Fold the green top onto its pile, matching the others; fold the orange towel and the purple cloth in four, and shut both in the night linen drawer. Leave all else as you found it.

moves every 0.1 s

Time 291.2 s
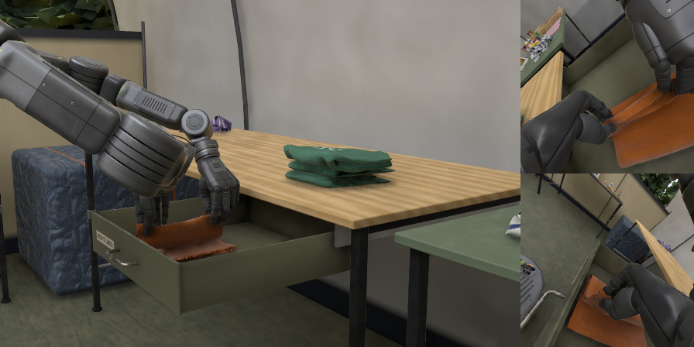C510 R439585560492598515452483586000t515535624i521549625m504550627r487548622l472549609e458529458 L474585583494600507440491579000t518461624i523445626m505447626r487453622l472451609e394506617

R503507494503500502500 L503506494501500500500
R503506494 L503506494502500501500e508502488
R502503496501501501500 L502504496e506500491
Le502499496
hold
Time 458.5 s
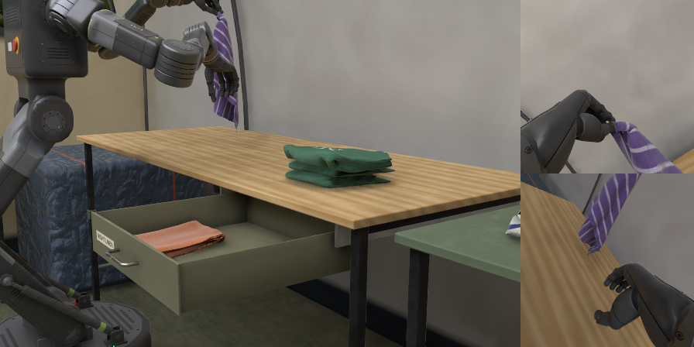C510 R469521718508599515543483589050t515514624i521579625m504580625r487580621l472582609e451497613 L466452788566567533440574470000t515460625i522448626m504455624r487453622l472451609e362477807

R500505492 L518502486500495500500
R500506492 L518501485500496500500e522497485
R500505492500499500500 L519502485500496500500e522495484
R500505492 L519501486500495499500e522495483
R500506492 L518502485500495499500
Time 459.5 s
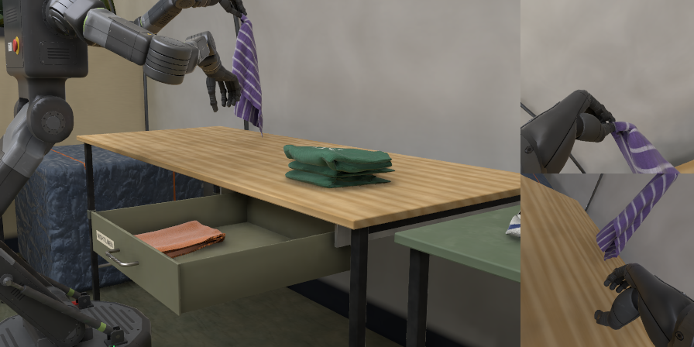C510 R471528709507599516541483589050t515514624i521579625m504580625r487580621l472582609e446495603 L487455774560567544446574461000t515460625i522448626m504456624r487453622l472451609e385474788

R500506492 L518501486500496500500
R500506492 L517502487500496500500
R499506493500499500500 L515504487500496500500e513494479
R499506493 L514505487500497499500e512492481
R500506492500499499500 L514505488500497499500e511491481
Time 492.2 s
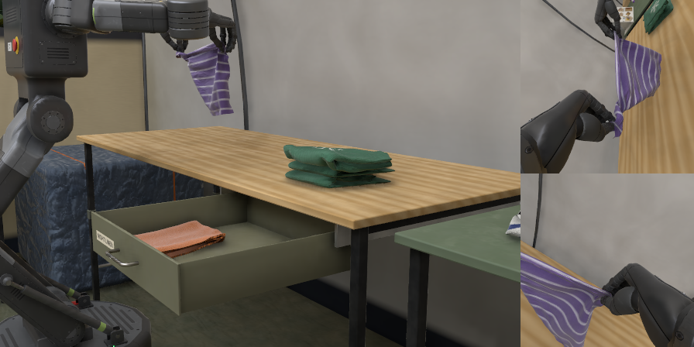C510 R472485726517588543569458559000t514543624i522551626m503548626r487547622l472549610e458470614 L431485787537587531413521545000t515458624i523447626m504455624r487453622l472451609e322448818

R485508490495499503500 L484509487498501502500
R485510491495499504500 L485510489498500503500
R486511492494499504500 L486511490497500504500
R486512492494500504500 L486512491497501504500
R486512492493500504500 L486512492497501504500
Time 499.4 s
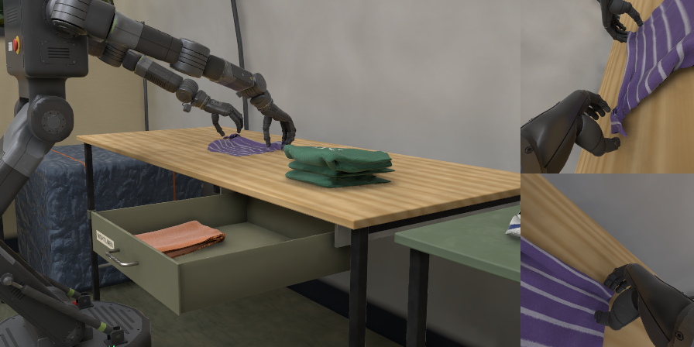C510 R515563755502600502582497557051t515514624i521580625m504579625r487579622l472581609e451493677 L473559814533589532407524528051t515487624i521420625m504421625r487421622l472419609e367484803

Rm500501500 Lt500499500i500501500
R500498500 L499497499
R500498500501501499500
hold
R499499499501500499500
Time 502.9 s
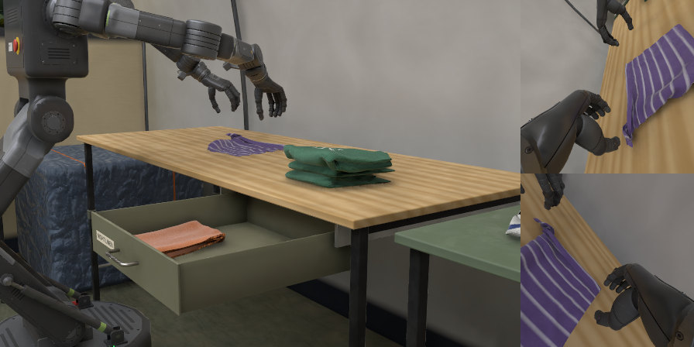C510 R506537742505600507554492583051t515514624i521579625m504579625r487580622l472582609e462482647 L469536805524595520411514544050t515486624i521421625m504421625r487421622l472418609e374450799

R487483482499485501500 L498485488498505504500
R486485482499485501500 L497487488498505504500
R489487486499488501500 L498489491498504503500
hold
R497498499 L499498499
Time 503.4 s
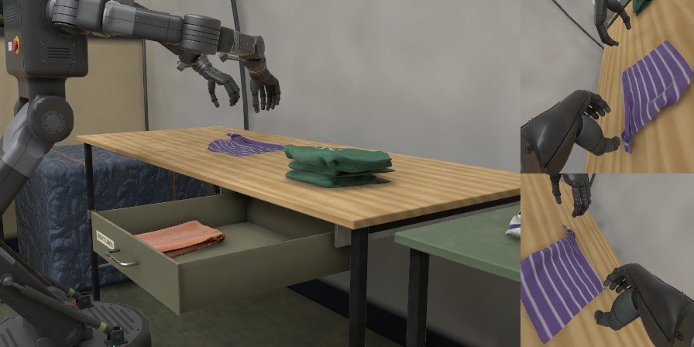C510 R502532735503600506538493592051t515514624i521579625m504579625r487580622l472582609e462479638 L469532801521596516413510549050t515486624i521421625m504421625r487421622l472418609e375445797

R498499501500500500500
hold
hold
L499498500500500500500
Le498505503
L499499500e497509506
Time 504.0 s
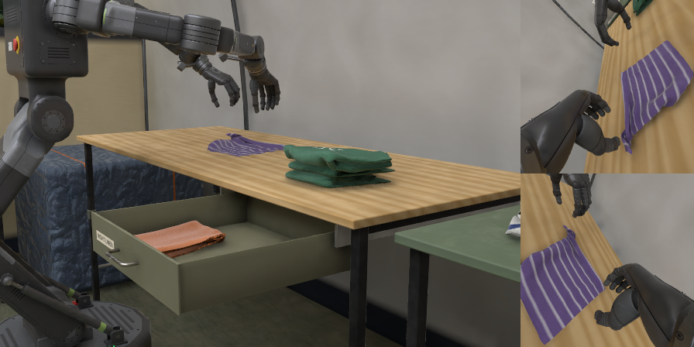C510 R502532736503600506538493592051t515514624i521579625m504579625r487580622l472582609e462479638 L469532801521596516413510549050t515486624i521421625m504421625r487421622l472418609e374445798

Le495511508
Le494511508
R499499500 Le494512508
L499499499e494513508
Re500499501 Le494514508
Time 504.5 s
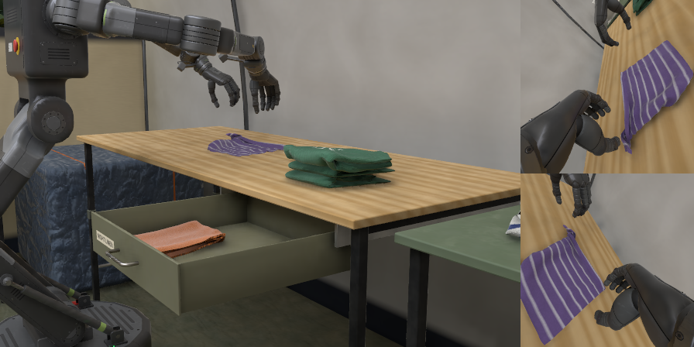C510 R502532736503600506538493592051t515514624i521579625m504579625r487580622l472582609e463479638 L469532801520597516413510549050t515486624i521421625m504421625r487421622l472418609e371451802

Le493514507
Le494516507
Le493517507
Le493520507
Le494520506
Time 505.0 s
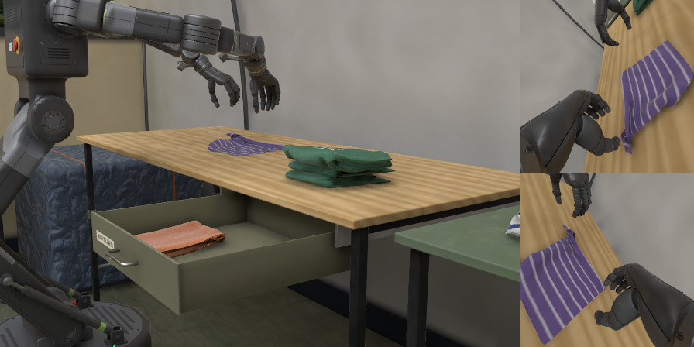C510 R502532736503600506538493592051t515514624i521579625m504579625r487580622l472582609e463479638 L469532800521597516413510549050t515486624i521421625m504421625r487421622l472418609e367458806

Le494521505
Le493526505
Le495525503
Le494527502
Le496527500
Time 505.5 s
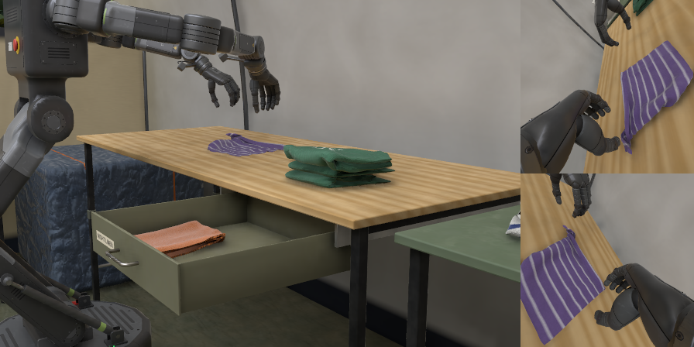C510 R502532736503600506538493592051t515514624i521579625m504579625r487580622l472582609e463478638 L469532801521596516413510549050t515486624i521421625m504421625r487421622l472418609e363470808

Le496527499
L499498500e498518498
Le500509498
hold
hold
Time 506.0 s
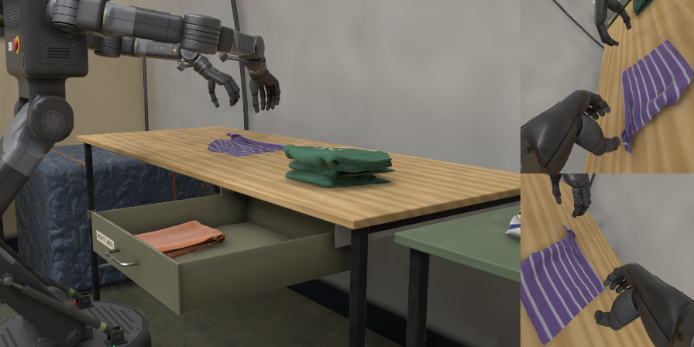C510 R502532736503600506538493592051t515514624i521579625m504579625r487580622l472582609e462478638 L469532801521596516413510549050t515486624i521421625m504421625r487421622l472418609e362477807

hold
hold
B503497500
B510489500
B520478500
B529467500
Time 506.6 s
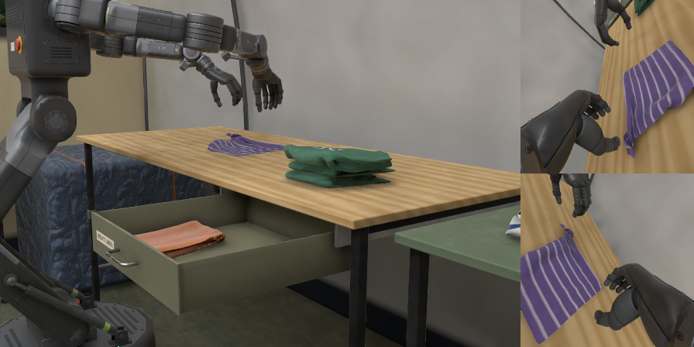C510 R506531735503600506538493592051t515514624i521579625m504579625r487580622l472582609e468479637 L473532800521596516413511549050t515486624i521421625m504421625r487421622l472418609e368478806

B536459500
B539454500
B540453500
B538457500
B533463500
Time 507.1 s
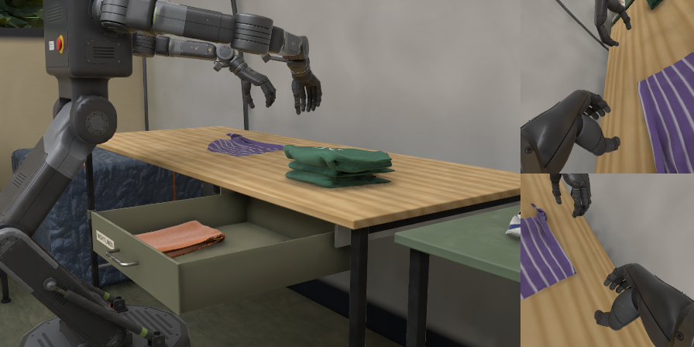C510 R537533726502600506538493592051t515514624i521579625m504579625r487580622l472582609e497478628 L504532790520597516413510549050t515486624i521421625m504421625r487421622l472418609e397478797

B526470500
B517480500
hold
hold
hold
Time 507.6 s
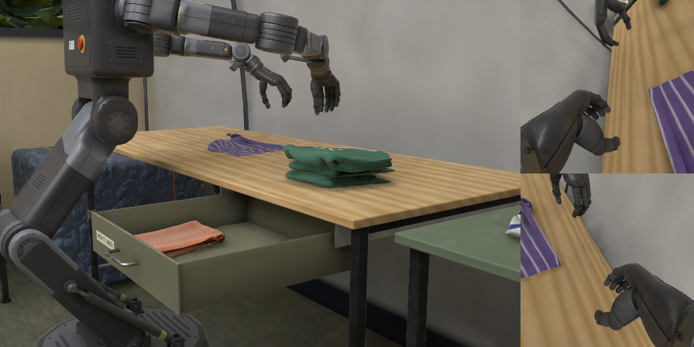C510 R548532722502600506538493592051t515514624i521579625m504579625r487580622l472582609e509478624 L515532787520596516413510549050t515486624i521421625m504421625r487421622l472418609e407477795

hold
hold
hold
hold
hold
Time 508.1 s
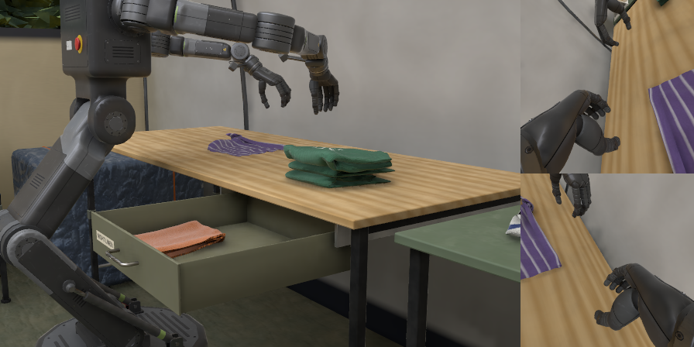C510 R548532723502600506538493592051t515514624i521579625m504579625r487580622l472582609e508478625 L515532788521597516413510549050t515486624i521421625m504421625r487421622l472418609e408478794

hold
hold
hold
R491502507500503500500t500506500i500495500m500495500r500494500l500495500 L496499505500501500500
R482505515500506500500t500511500i500489500m500489500r500489500l500489500 L493499510500502501500
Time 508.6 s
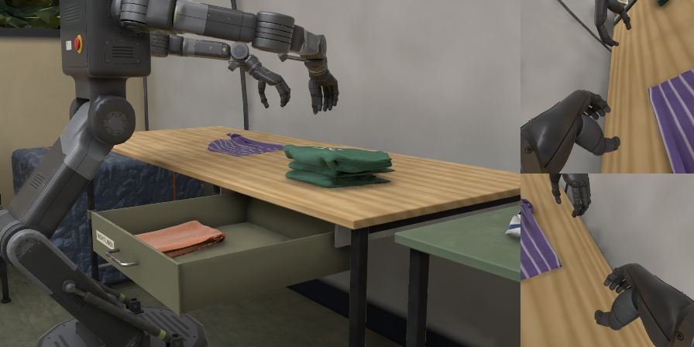C510 R547532723503600506539493592049t515515624i521578625m504578625r487578622l472581609e508479625 L514532788521596516414510549050t515486624i521421625m504421625r487421622l472418609e408478794

R476506519500507500500t500512500i500488500m500488500r500488500l500489500 L491499513500502501500
R477506519500507500500t500510500i500489500m500488500r500488500l501489500 L491499513499502501500
R477507519500507500500t500509500i500491500m500495500r500494500l501495500 L491499513499502502500
R478507518500507500500t500507500i500496500m500495500r500495500l500495500 L491499513
R478506518500508499500t500502500i500497500m500496500l500496500 L492499512500502501500
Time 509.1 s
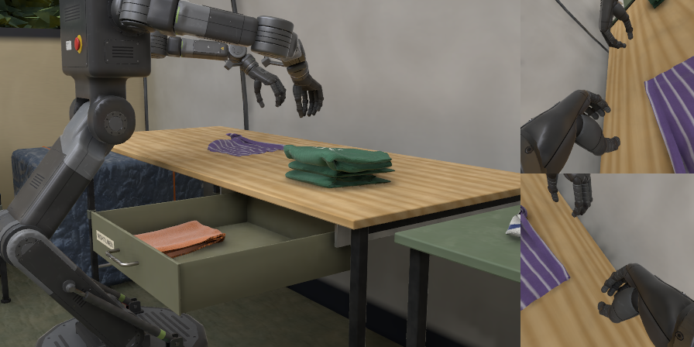C510 R535536733503600506550493586017t515531624i521562625m504564625r487563622l473567609e508481632 L510532795519597514415509552050t515486624i521421625m504421625r487421622l472418609e405478796

R477506518500508499500t500502500 L491499513500502501500
R477506518500507500500t500506498i499496499m500499499e498505520 L492499512500502501500
R478507518500507500500t500501500i500499500m500499500 L491499513500502502500
R480508517500507500500t500503499i500498499m500498499 L490499513500502502500
R480511516500507500500t501510497i500495498m500496499 L489498514500502501500
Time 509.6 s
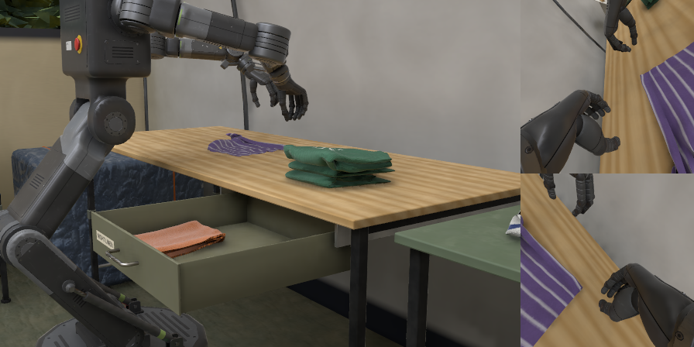C510 R525540742504600505561493579011t515534623i521559625m504560625r487561622l473563609e506485642 L506532801517598514417507555050t515486624i521421625m504421625r487421622l472418609e404479796

R482512515500507500500t500499500i500501500m500501500 L489498514500503501500
R482513515500507500500t500503499i500499500m500499500 L489499513500503502500
R483513515500508500500t501507498i500496499m500498499 L489499513500502502500
R483512515501508500500t501510497 L489499513500502502500
R483512515501507499500t499493503i500504502m500503501 L489498513499503502500
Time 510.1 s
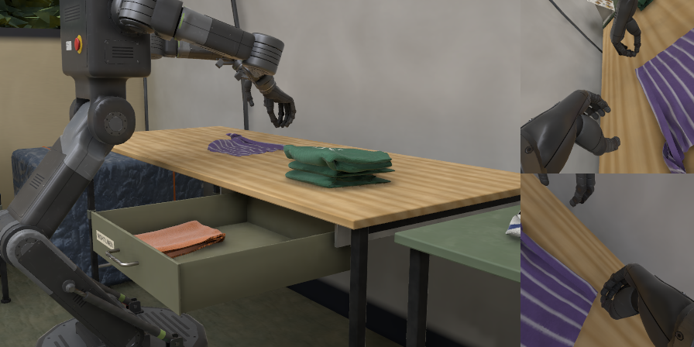C510 R515548751505600505572493570000t516544621i521555623m504556623r487561622l473563609e502491652 L500532809515598512419505559050t515486624i521421625m504421625r487421622l472418609e402479797

R483511513500506499500e490507521 L490498512
R489507508500504500500t499491503 L493499507500501501500
L497499502
hold
hold
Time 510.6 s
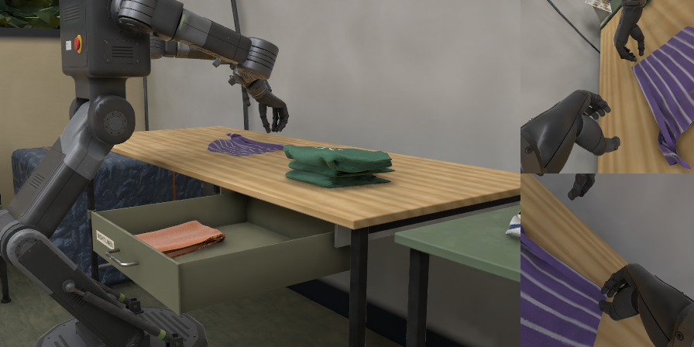C510 R511551755505600505576493565012t515534624i521560626m504560625r487561622l473563609e499493658 L497532813513598511420504561050t515486624i521421625m504421625r487421622l472418609e402478797

hold
hold
hold
R499499499 L500498499
hold
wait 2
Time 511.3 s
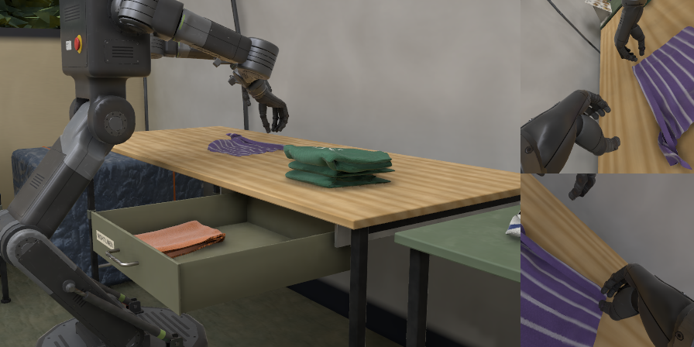C510 R511551755505600505576493565012t515534624i521560626m504560625r487561622l473563609e499494658 L497532813513598511420504560050t515486624i521421625m504421625r487421622l472418609e402478797

R500507498
R500515497499500500500
R500520496
R501520496
R501520496
